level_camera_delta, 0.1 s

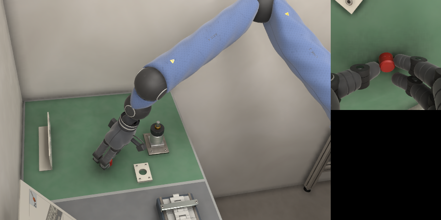R -94 980 849, -32 94 8, -55 -12 -82, 18, tips 0 -20 174, 15 20 176, -15 20 176. Base. Camera 1007, 6 66 74, 100 -9 0

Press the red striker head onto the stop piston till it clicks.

R500500500500500500514t500491504i500505502m500505502 B500500500
